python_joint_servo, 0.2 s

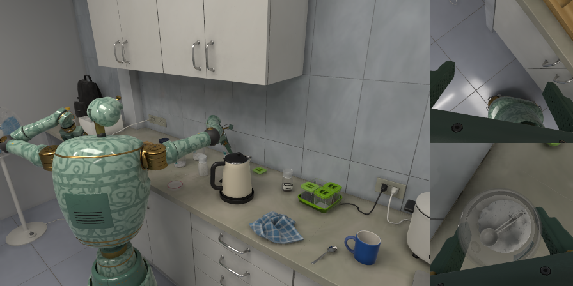R joints 107 55 -102 62 -146 107 59, 582 -573 106, 3 -47 -88, -100 -10 1, 78. L joints 105 72 -59 141 -130 127 23, 382 280 237, 43 0 -90, -1 -100 0, 110. Torso joints 278. Base. Camera -1088 -578 818, 93 5 -37, 5 -100 -3
right.servo_j([1.862, 0.953, -1.779, 1.083, -2.545, 1.859, 1.027])
right.gripper.move(0.078)
left.servo_j([1.838, 1.260, -1.036, 2.468, -2.266, 2.219, 0.395])
left.gripper.move(0.110)
torso.move(0.278)
base.move(0.000, 0.000, 0.000)

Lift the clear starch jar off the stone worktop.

right.servo_j([1.862, 0.953, -1.779, 1.084, -2.545, 1.860, 1.027])
right.gripper.move(0.068)
